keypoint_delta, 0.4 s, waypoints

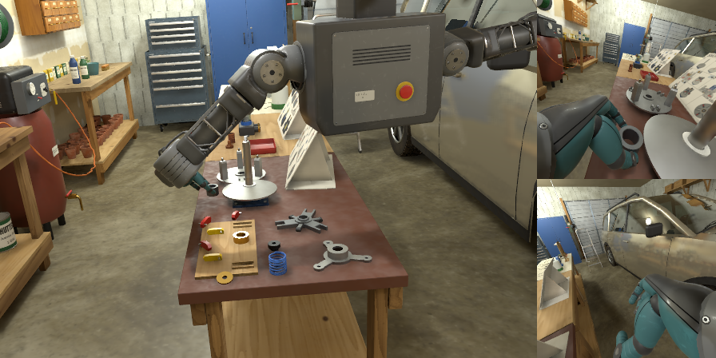R 489 388 1880, -48 75 46, 69 0 73, 34, tips 15 13 110, 16 81 111, 6 44 75, -10 40 66. L -246 644 1691, 66 71 23, 32 1 -95, 24, tips 14 -18 124, 16 -70 125, 7 -44 65, -10 -41 57. Base. Camera 704, -2 34 94, 100 6 0

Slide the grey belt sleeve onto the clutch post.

R499500500504500504498500497t500501500i500500500m500501500r500500500 L522407503496499512506500484t504477495i502522493m500499498r500498498 B500500500
